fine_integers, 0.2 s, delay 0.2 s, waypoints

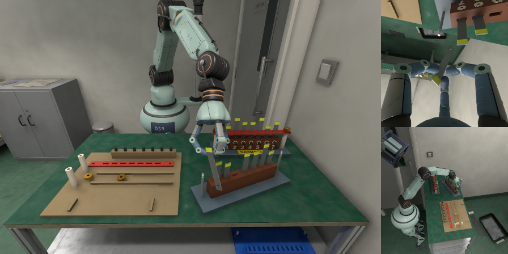R 650 220 196, 53 -1 -85, 30 94 17, 18, tips 0 -19 133, 11 6 130, -16 10 133. Base. Camera 1038 148 493, -88 2 -47, 2 100 0
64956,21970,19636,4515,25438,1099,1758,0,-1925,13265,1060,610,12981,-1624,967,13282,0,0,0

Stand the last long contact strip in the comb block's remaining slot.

63702,26758,18603,522,25927,1324,280,0,-1522,13027,1041,569,12897,-1236,360,12940,-31,-33,2
